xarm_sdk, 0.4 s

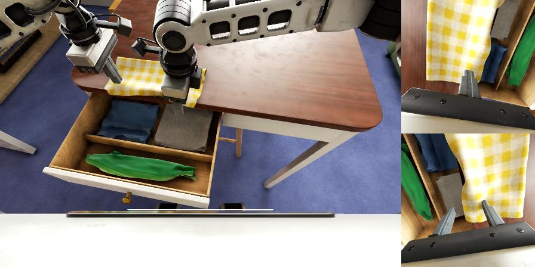R 403 48 811, 12 5 -99, 98 -17 11, 60. L 462 224 827, 4 -7 -100, -98 18 -5, 0. Base. Head 0 62. Camera 104 0 1185, 47 0 -88, 0 -100 0
right.set_servo_cartesian([403.2, 47.7, 811.1, 173.8, -3.7, 80.4])
right.set_gripper_position(467)
left.set_servo_cartesian([461.9, 224.4, 826.6, -177.2, -3.9, -100.3])
left.set_gripper_position(0)
base.move(0.0, 0.0, 0.0)
head.move(0.0, 62.0)

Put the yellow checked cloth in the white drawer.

right.set_servo_cartesian([403.2, 47.7, 808.1, 173.7, -3.7, 80.5])
right.set_gripper_position(466)
left.set_servo_cartesian([459.4, 224.4, 826.5, -176.8, -3.8, -100.4])
left.set_gripper_position(309)
base.move(-0.1, 0.0, 0.0)
head.move(0.0, 61.9)
